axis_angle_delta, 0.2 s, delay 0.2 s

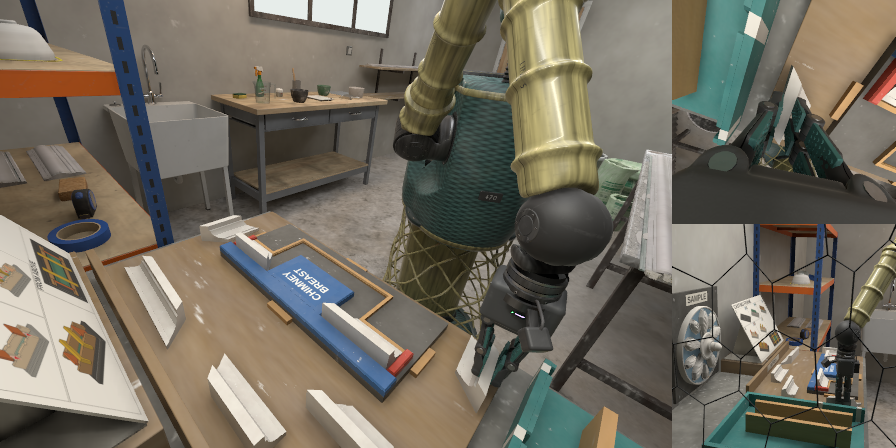R 712 -106 68, 0 1 -100, -44 -90 0, 14. Camera 1048 -313 447, -86 -11 -49, -18 98 8

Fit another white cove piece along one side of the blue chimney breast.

position: -0.2 -0.5 1.4; gripper: 0.0
